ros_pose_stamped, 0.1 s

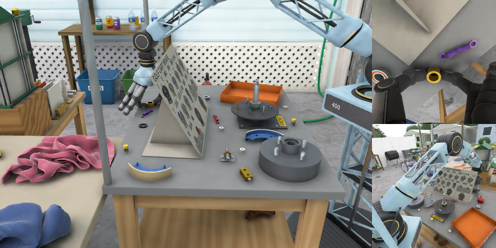R 692 -547 7, 0 -1 -100, 98 21 0, 28, tips 0 -27 158, 30 125 157, 0 24 161, -30 120 161. Base. Camera 1054 708 555, -35 -83 -44, -92 39 -1
pose: {position: {x: 0.6920, y: -0.5467, z: 0.0072}, orientation: {x: 0.630, y: 0.777, z: -0.003, w: 0.002}}
gripper: {position: 0.0281}
thumb: {thumb_x: 0.0000, thumb_y: -0.0273, thumb_z: 0.1581}
index: {index_x: 0.0303, index_y: 0.1247, index_z: 0.1570}
middle: {middle_x: 0.0000, middle_y: 0.0241, middle_z: 0.1605}
ring: {ring_x: -0.0303, ring_y: 0.1205, ring_z: 0.1608}
base: {forward: 0.0000, left: 0.0000, turn_left: 0.000}

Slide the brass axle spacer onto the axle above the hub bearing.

pose: {position: {x: 0.6921, y: -0.5467, z: 0.0069}, orientation: {x: 0.630, y: 0.777, z: -0.002, w: 0.002}}
gripper: {position: 0.0114}
thumb: {thumb_x: 0.0000, thumb_y: -0.0223, thumb_z: 0.1551}
index: {index_x: 0.0303, index_y: 0.1177, index_z: 0.1630}
middle: {middle_x: 0.0000, middle_y: 0.0121, middle_z: 0.1545}
ring: {ring_x: -0.0303, ring_y: 0.1164, ring_z: 0.1648}
